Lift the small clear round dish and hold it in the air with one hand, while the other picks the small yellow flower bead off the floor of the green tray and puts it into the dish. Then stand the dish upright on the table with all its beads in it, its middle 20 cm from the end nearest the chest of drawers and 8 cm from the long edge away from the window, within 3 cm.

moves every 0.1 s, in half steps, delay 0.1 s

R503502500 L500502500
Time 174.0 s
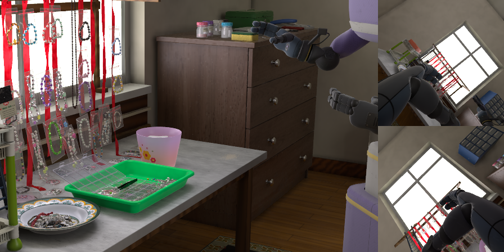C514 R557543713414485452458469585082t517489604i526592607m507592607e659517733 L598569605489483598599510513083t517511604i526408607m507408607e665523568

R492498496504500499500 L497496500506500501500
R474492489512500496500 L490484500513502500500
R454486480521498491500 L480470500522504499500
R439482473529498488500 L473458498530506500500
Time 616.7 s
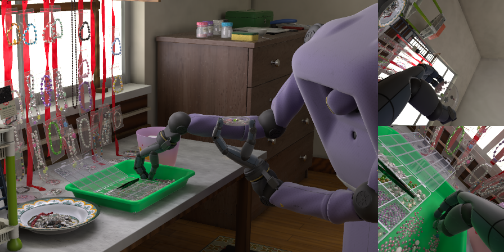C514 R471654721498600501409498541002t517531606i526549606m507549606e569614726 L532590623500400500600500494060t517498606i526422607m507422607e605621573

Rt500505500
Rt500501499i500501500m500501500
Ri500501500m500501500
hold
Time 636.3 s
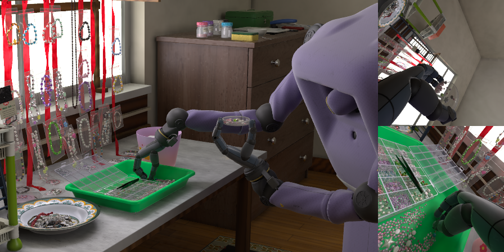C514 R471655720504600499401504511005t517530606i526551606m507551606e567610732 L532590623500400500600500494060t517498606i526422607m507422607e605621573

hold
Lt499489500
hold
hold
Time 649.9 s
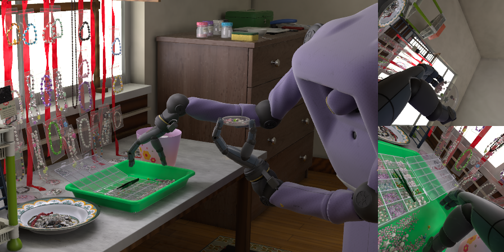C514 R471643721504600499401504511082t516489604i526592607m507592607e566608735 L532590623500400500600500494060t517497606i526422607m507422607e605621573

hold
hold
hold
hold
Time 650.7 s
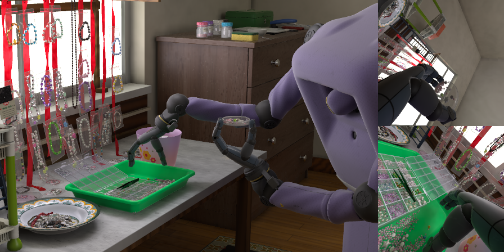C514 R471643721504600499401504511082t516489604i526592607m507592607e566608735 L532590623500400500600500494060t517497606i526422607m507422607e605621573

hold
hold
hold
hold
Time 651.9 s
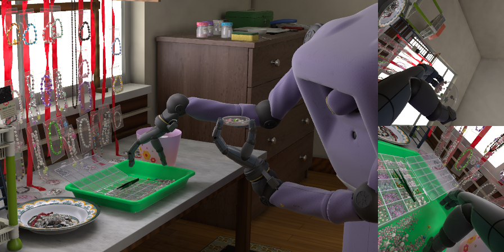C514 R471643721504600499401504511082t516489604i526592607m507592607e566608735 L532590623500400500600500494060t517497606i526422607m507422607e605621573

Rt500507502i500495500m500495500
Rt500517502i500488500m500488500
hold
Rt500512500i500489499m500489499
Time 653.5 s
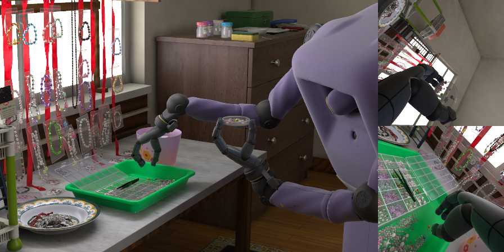C514 R471643721504600499401504511017t517524605i526557606m507557606e566608735 L532590623500400500600500494060t517497606i526422607m507422607e605621573

Rt500503500i500495500m500495500
Rt500502499i500498499m500499499
Rt501512496i500492497m500496498
Rt500502499i500498499m500499499
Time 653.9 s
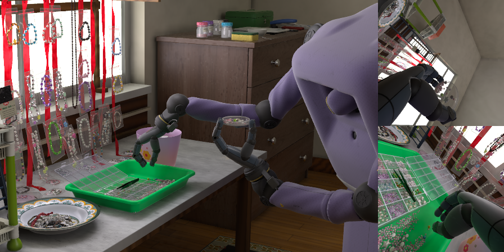C514 R471643721504600499401504511009t517528605i526553606m507553606e566608735 L532590623500400500600500494060t517497606i526422607m507422607e605621573

Rt501509497i500492497m500496499
Rt501513495i500489496m500495499
Rt502516493i500487494m500494498
Rt499492503i500504502m500504502
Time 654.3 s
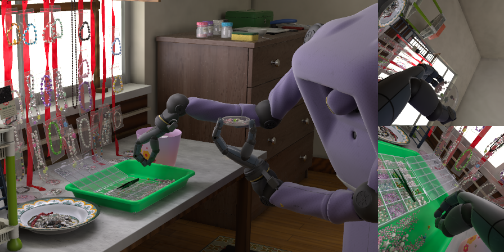C514 R471643721504600499401504511000t518539602i526547604m507547604e566608735 L532590623500400500600500494060t517497606i526422607m507422607e605621573

hold
hold
hold
hold
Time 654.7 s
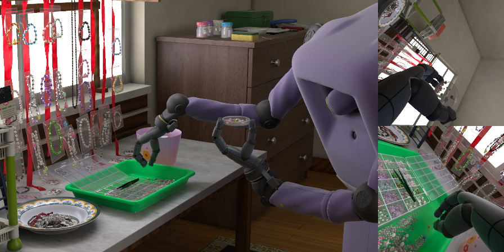C514 R471643721504600499401504511004t517531605i526551606m507551606e566608735 L532590623500400500600500494060t517497606i526422607m507422607e605621573

hold
hold
hold
hold
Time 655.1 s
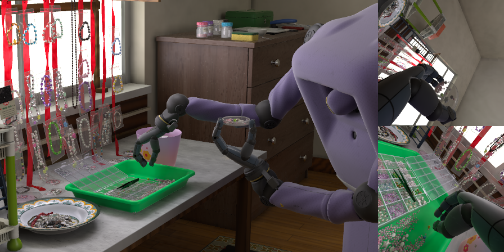C514 R471643721504600499401504511006t517529605i526552606m507552606e566608735 L532590623500400500600500494060t517497606i526422607m507422607e605621573

hold
hold
hold
hold
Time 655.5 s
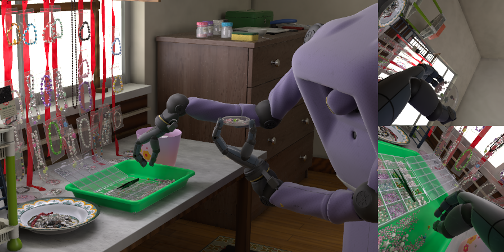C514 R471643721504600499401504511006t517529605i526552606m507552606e566608735 L532590623500400500600500494060t517497606i526422607m507422607e605621573

Lt502489501
hold
hold
hold
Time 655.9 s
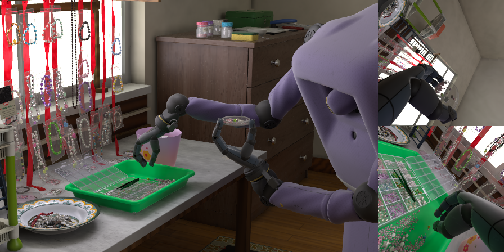C514 R471643721504600499401504511006t517529605i526552606m507552606e566608735 L532590623500400500600500494060t518498606i526422607m507422607e605621573

hold
Lt499489500
hold
hold
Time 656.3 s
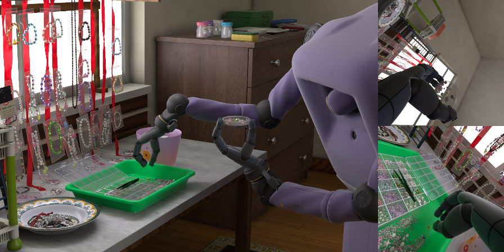C514 R471643721504600499401504511006t517529605i526552606m507552606e566608735 L532590623500400500600500494060t518497606i526422607m507422607e605621573

hold
hold
hold
hold
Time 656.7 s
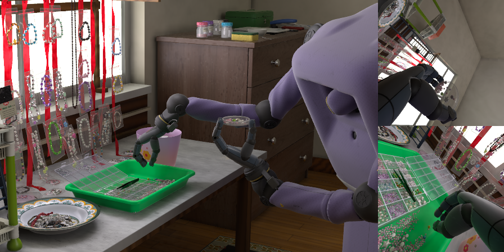C514 R471643721504600499401504511006t517529605i526552606m507552606e566608735 L532590623500400500600500494060t517497606i526422607m507422607e605621573

hold
hold
hold
hold
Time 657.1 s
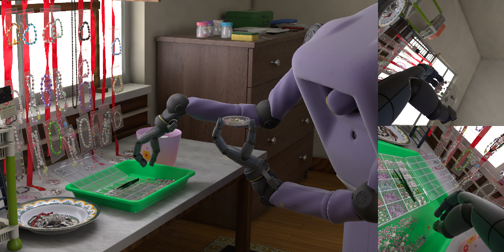C514 R471643721504600499401504511006t517529605i526552606m507552606e566608735 L532590623500400500600500494060t517497606i526422607m507422607e605621573

hold
hold
hold
hold
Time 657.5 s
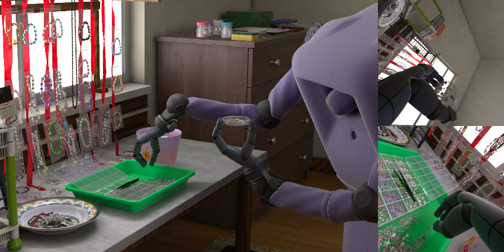C514 R471643721504600499401504511006t517529605i526552606m507552606e566608735 L532590623500400500600500494060t517497606i526422607m507422607e605621573

hold
hold
hold
hold
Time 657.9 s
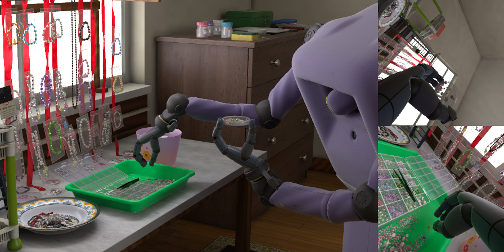C514 R471643721504600499401504511006t517529605i526552606m507552606e566608735 L532590623500400500600500494060t517497606i526422607m507422607e605621573

hold
hold
hold
hold
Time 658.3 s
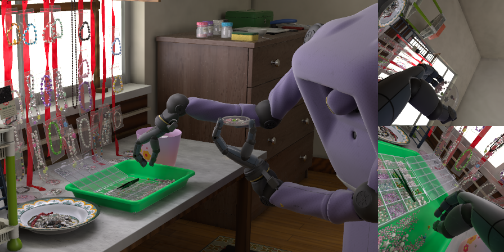C514 R471643721504600499401504511006t517529605i526552606m507552606e566608735 L532590623500400500600500494060t517497606i526422607m507422607e605621573

hold
hold
hold
hold
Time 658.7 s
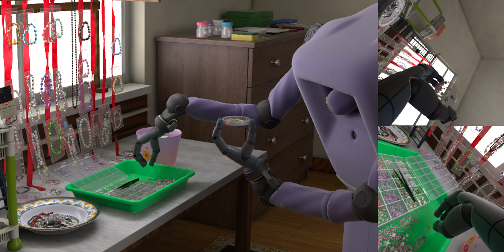C514 R471643721504600499401504511006t517529605i526552606m507552606e566608735 L532590623500400500600500494060t517497606i526422607m507422607e605621573

hold
hold
hold
hold
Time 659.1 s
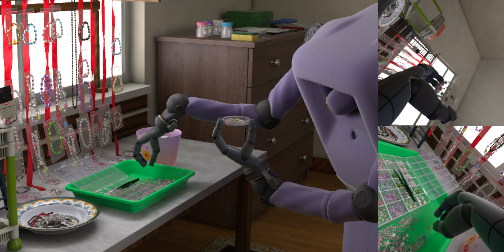C514 R471643721504600499401504511006t517529605i526552606m507552606e566608735 L532590623500400500600500494060t517497606i526422607m507422607e605621573

hold
Lt499490500
R500500500502512499500
R500500500502536499500
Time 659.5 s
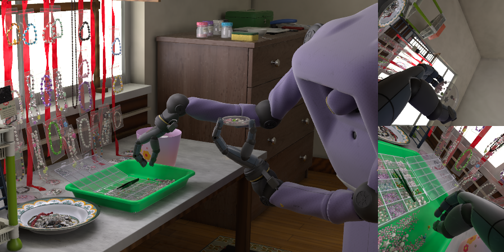C514 R471643721504600499401504512006t517529605i526552606m507552606e566608735 L532590623500400500600500494060t517498606i526422607m507422607e605621573

R502500499503564498500
R502500499504586499500
R502500499504594499500
R502500499504592499500
